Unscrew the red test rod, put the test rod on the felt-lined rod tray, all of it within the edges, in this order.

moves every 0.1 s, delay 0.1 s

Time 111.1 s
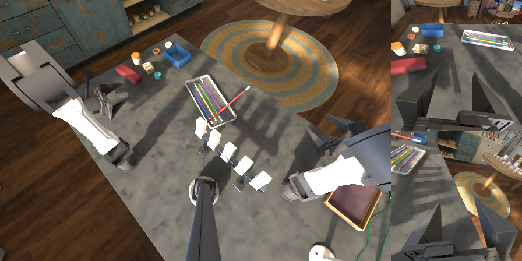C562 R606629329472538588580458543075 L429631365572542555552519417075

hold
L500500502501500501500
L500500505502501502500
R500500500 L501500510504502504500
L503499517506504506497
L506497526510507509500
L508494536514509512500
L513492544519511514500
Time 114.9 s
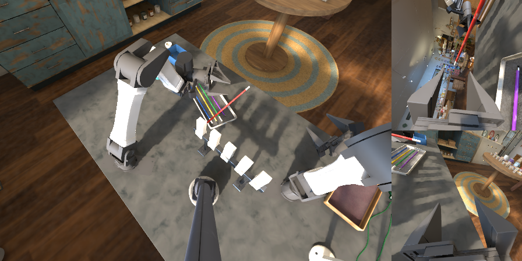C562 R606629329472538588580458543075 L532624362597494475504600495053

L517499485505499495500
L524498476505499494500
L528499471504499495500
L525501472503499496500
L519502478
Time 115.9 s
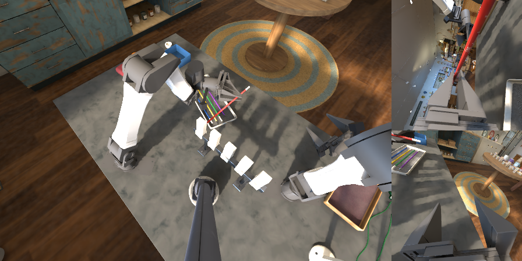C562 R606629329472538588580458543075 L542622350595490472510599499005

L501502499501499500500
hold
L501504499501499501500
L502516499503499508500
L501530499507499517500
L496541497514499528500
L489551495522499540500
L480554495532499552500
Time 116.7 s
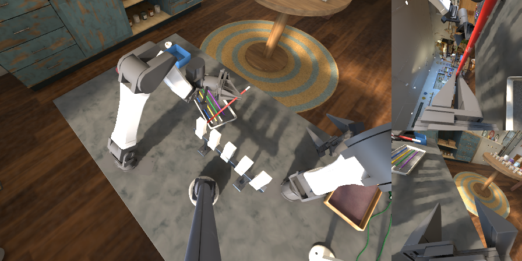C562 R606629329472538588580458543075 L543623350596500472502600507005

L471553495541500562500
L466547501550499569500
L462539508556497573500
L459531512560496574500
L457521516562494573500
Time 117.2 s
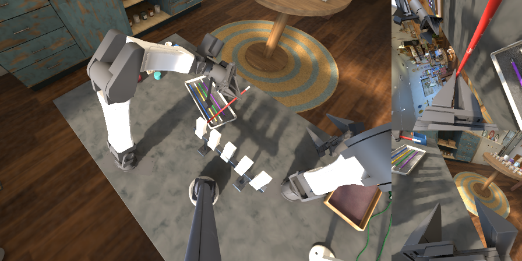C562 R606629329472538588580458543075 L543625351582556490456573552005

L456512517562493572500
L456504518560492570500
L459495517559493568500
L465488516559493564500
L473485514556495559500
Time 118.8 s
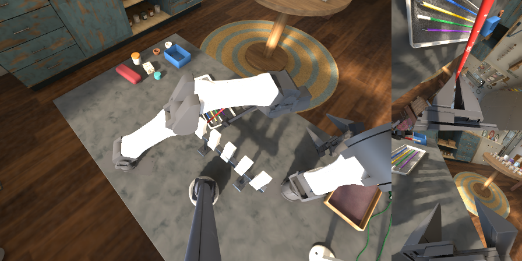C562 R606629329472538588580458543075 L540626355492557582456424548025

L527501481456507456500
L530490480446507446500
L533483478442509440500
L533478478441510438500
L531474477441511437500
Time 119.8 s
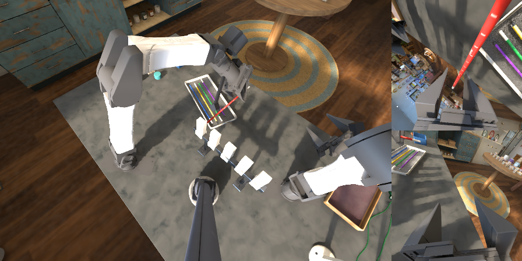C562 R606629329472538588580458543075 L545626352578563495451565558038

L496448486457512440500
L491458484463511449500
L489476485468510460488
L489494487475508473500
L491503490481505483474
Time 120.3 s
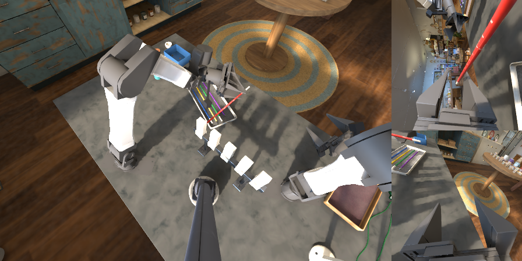C562 R606629329472538588580458543075 L544622351597504476499599514026

L493500493489504490500
hold
L495502495
L495505495500502500500
L496517496503502506500
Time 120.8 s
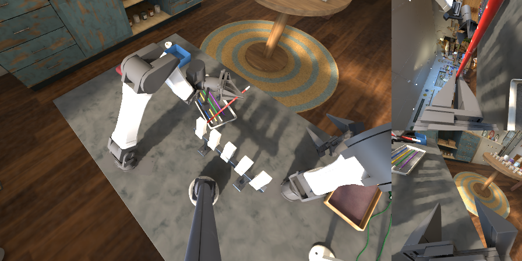C562 R606629329472538588580458543075 L544622350596491475509600500005

L495530497506502515500
L491541495513502527500
L484550493521502539500
L475553493531503552500
L467552494540504562500
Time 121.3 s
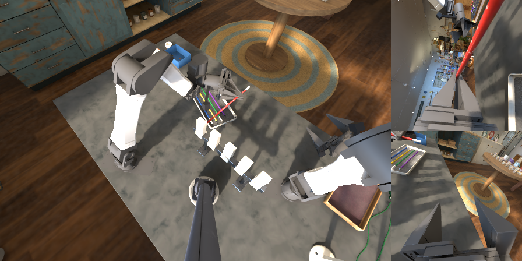C562 R606629329472538588580458543075 L544623351597508475496599514005

L461546500548502568500
L457538508554500572500
L454528514557498573500
L453519518559496573500
L453509519560495571500
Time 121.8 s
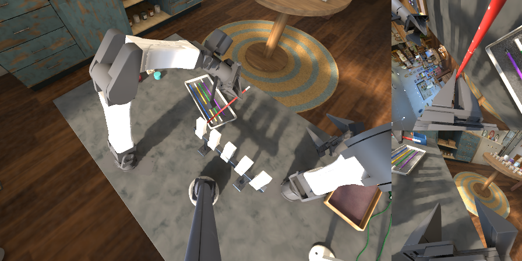C562 R606629329472538588580458543075 L544626352574567500447558562005

L453500520559494570500
L458491520559494568500
L463484519559495565500
L473481517556497560500
L483481514551499552500
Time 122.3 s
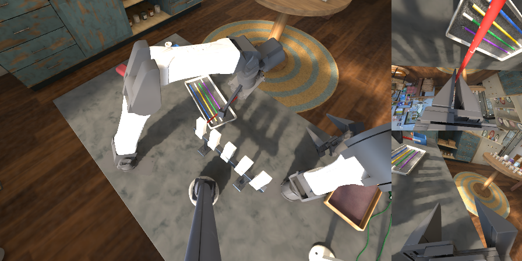C562 R606629329472538588580458543075 L541627355520581555436468570005

L494485512540500540500
L503489510528501526500
L508493508516501512500
L511495507507502501500
L512496506503502496500
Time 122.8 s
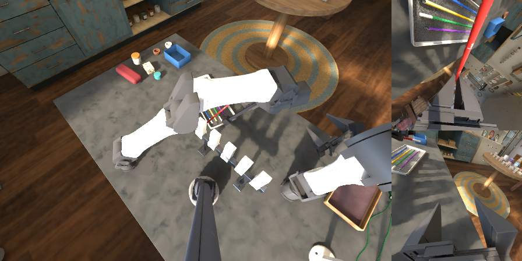C562 R606629329472538588580458543075 L540626356490559580458424550005

hold
hold
L514502498498504490533
L516506490491505483500
L521508483477507471500
L525500478462507459500
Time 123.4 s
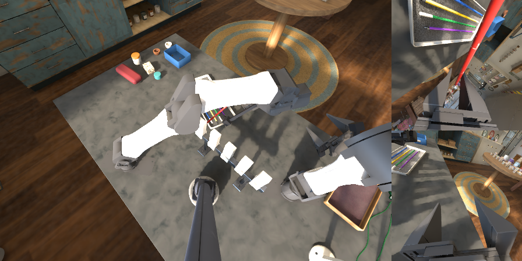C562 R606629329472538588580458543075 L540629356493561579456427552038

L531487478450507446500
L534480477441508439500
L532476479439509436500
L529472480439510436500
L528468479440511435500
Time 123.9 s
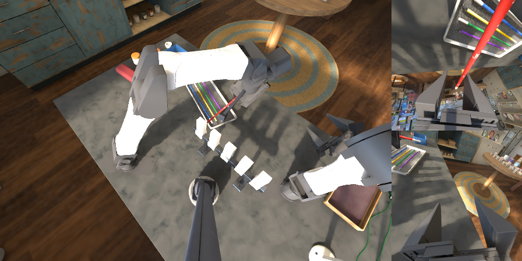C562 R606629329472538588580458543075 L542627354535585538434493575038

L526463480441512434500
L522455484443512433500
L515449487446512432500
L506447487450513435500
L496448486455513440500
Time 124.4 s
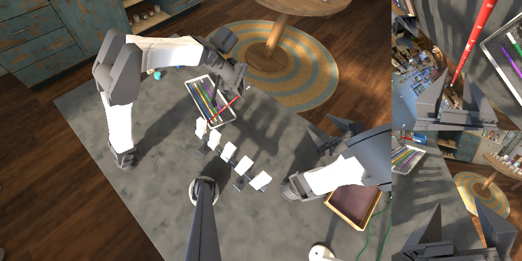C562 R606629329472538588580458543075 L544626353585551490460577549038

L490457485462512448500
L488475486467510459489
L488495487474508473500
L491504490481506484464
L493499493489504490500
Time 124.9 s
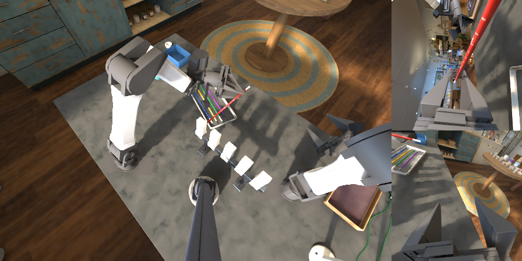C562 R606629329472538588580458543075 L543624352597499475503600507016

L495501495
hold
L496504495500502499500
L496516496502502507500
L496530496506502515500
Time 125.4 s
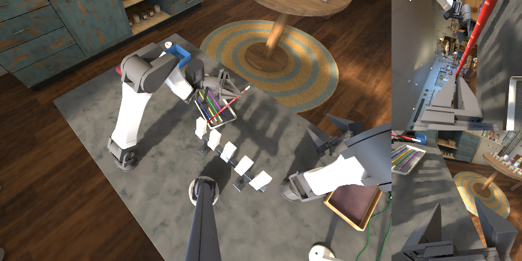C562 R606629329472538588580458543075 L543622352596491475509600500005

L491541494513502527500
L484550492521503540500
L475553492532503552500
L466552493541504563500
L460547500550502570500
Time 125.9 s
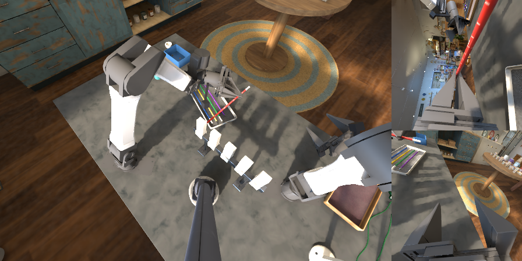C562 R606629329472538588580458543075 L543623352595518476487597523005

L456539509556500574500
L454530514560498575500
L452521518562496575500
L452512520563495574500
L452503521562494572500
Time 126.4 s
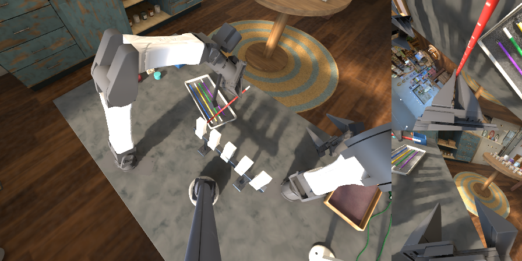C562 R606629329472538588580458543075 L543625353564576513440539570005

L456495521562495571500
L462489520561495569500
L472486519558497564500
L481486517552498557500
L491490515541500543500
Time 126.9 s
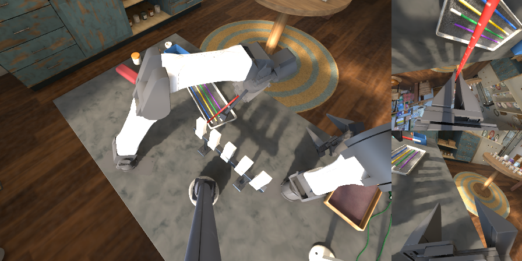C562 R606629329472538588580458543075 L541625355509574567442449563005

L501495512528501529500
L505498511516501515500
L507500510506501505500
L508500509503501499500
L509501509502502498500
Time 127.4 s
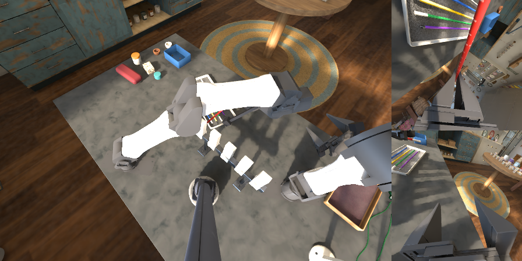C562 R606629329472538588580458543075 L540625356490554583461421547005

hold
L509501509
hold
L510502507499502496532
L514507498488503486500
L517511486475503474500
L518508478461504463500
L523494476453505452500
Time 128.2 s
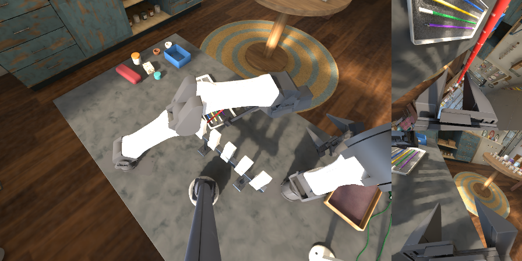C562 R606629329472538588580458543075 L541629356494562578457428554038

L529484476445507443500
L531480477442507439500
L530477479441508438500
L528474480441509437500
L527469481442511436500
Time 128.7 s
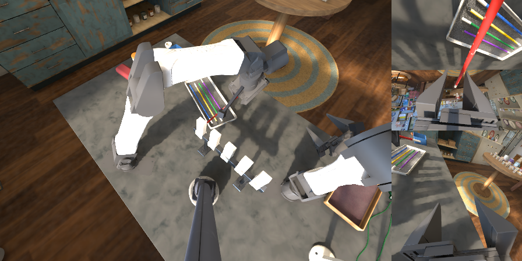C562 R606629329472538588580458543075 L542626354539586533434501575037

L524462483444511435500
L519454487447511434500
L513448490450511434500
L504447489454512437500
L495449487458512442500
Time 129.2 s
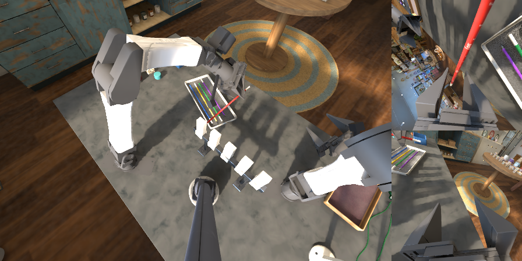C562 R606629329472538588580458543075 L544625354586549488462579547037

L490460485464511451500
L488479485468510461489
L489497487474508475500
L492505490481505484470
L494500493
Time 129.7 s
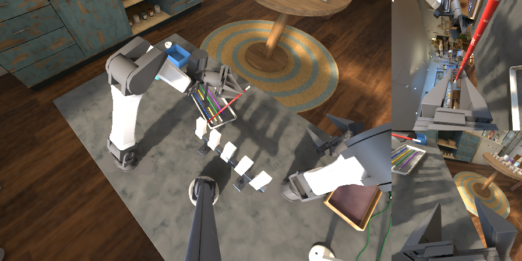C562 R606629329472538588580458543075 L543624352597499475503600507015

L495501495495502495500
hold
L496504496500502500500
L496516496503502506500
L496529496506502515500
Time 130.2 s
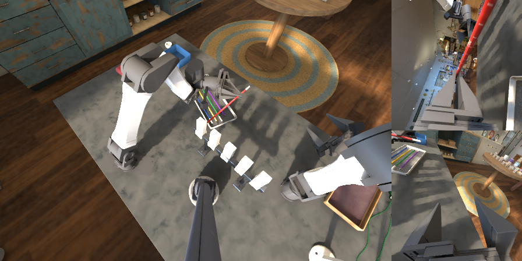C562 R606629329472538588580458543075 L543622352596491475509600500005

L491539494513502526500
L485548492520503538500
L477551492530504550500
L468550493539504559500
L463545499547503566500
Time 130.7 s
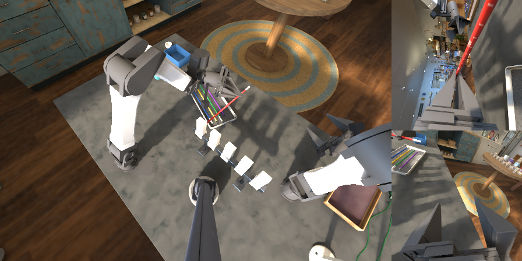C562 R606629329472538588580458543075 L543623352595517476488597522005

L459538506553500571500
L456530512557498573500
L454521516559497573500
L453513518560496572500
L454505519559495571500
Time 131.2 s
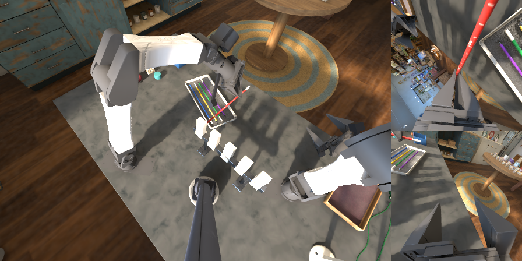C562 R606629329472538588580458543075 L543625353566574509441544568005

L457497520559495569500
L463491520559496567500
L471488518555497562500
L481488516550499555500
L492491514539500542500
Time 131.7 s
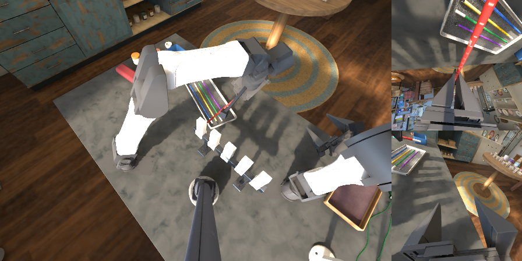C562 R606629329472538588580458543075 L542625355512578562439457567005

L501495512527501529500
L506497510515502514500
L508499509506502504500
hold
L509499509502503498500
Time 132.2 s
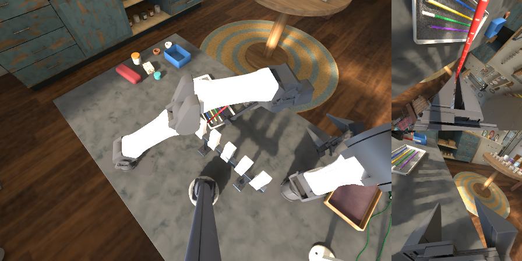C562 R606629329472538588580458543075 L540625356492562578455428552005

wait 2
L514504499494504489532
L518507489486505480500
L522507483472506467500
L525497479459507456500
L529484480449507445500
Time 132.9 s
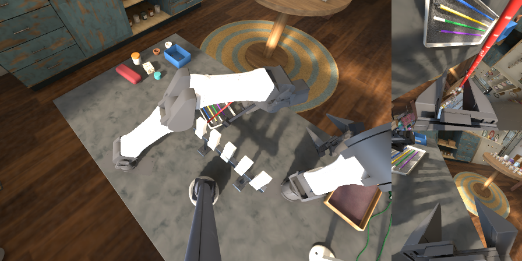C562 R606629329472538588580458543075 L541629354504573568447444563037

L530479480443508440500
L529476481441509438500
L527473481441510437500
L525468481442511436500
L522462483444511435500
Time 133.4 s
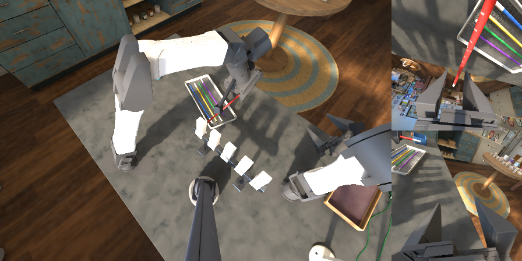C562 R606629329472538588580458543075 L542626354556581517437528573037

L517455487446511434500
L511449490450511435500
L503448490454512437500
L495450488458512442500
L491461486464511451500
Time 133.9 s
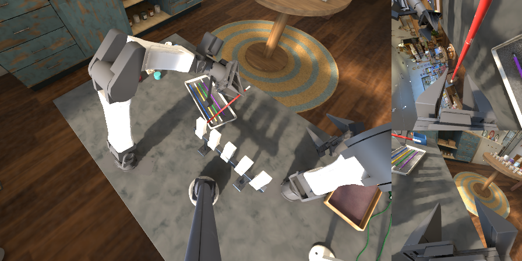C562 R606629329472538588580458543075 L543622354594529482479592534037

L488480486468510462489
L489497487475508475500
L491504491482505484472
L493500494490504490500
hold
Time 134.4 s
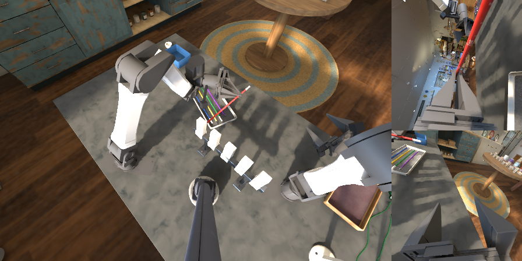C562 R606629329472538588580458543075 L542623352596493474508600502005

hold
L496503496501502499500
L496515497503502506500
L496528497506502514500
L492538495513502526500
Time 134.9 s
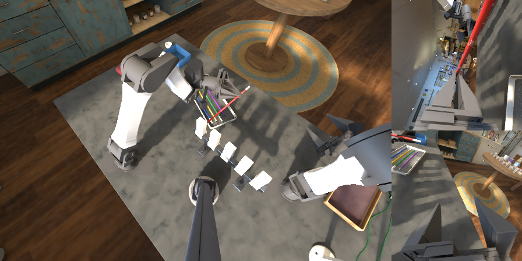C562 R606629329472538588580458543075 L542623352596492474508600501005

L485547492520502537500
L477550492530503549500
L468549492539504559500
L463544498547503566500
L459537505553501571500
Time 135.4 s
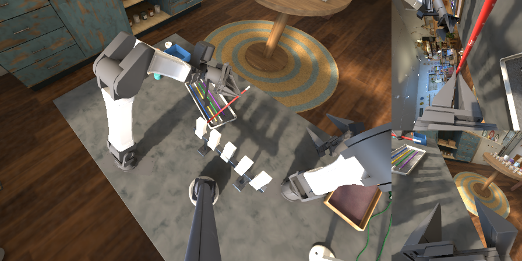C562 R606629329472538588580458543075 L543623353592535480474590536005

L457529511557499573500
L455521515559497573500
L455513517560496572500
L455506518559495571500
L458499519559496569500
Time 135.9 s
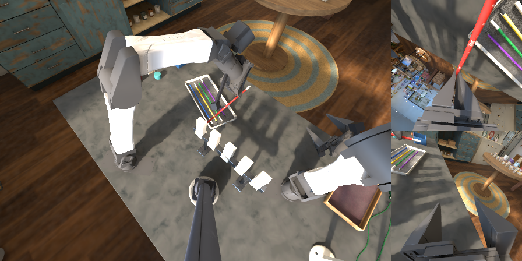C562 R606629329472538588580458543075 L543624354551582525435518573005

L464493519559496567500
L472490518555498562500
L481489515550499556500
L492493514539500543500
L501497512527501529500
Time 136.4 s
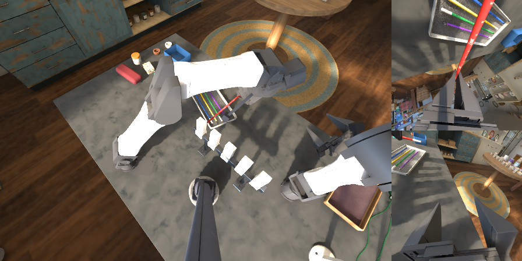C562 R606629329472538588580458543075 L541625355501569572447439559005

L505499511515502515500
L507500510506502504500
L508500510
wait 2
L512505500494504490532
L516509491485505481500
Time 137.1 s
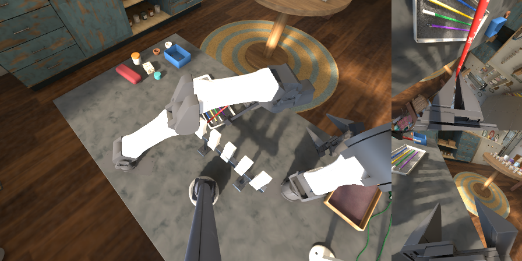C562 R606629329472538588580458543075 L541624356493561579455428552005

L521510485471506468500
L525499480459507456500
L529484481450507445500
L530479480443508440500
L529475482442509438500
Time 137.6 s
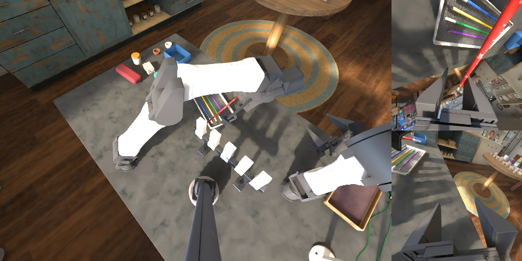C562 R606629329472538588580458543075 L541628353518582555439465571037

L528472481441510437500
L525468481442511436500
L522462482444512435500
L517455486446512435500
L511449490449512435500
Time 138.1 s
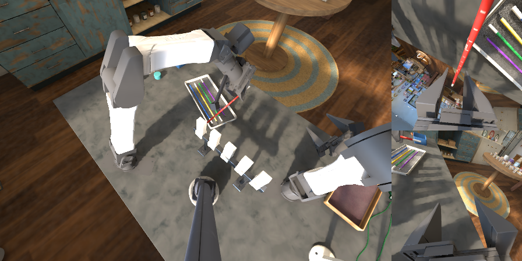C562 R606629329472538588580458543075 L543626353571571502445553565037

L503448490453512437500
L494452488458512442500
L489464486464511451500
L488481485469510462489
L489496487475508475500
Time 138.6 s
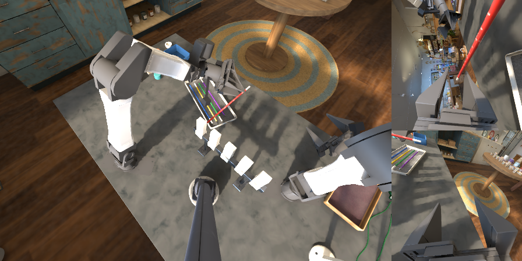C562 R606629329472538588580458543075 L543621354597511478494598521035

L492502491482505485474
L494499494
hold
hold
L496504496500502499500
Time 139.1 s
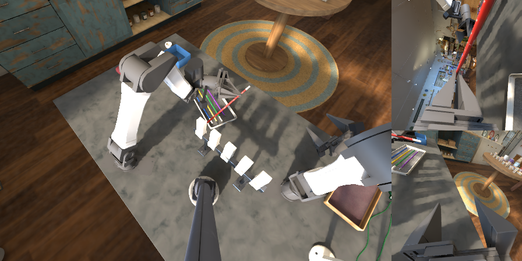C562 R606629329472538588580458543075 L542623352596492475509600500005

L497515496503502506500
L496528496506502514500
L492538494513502526500
L486547491520503537500
L478550490530503549500
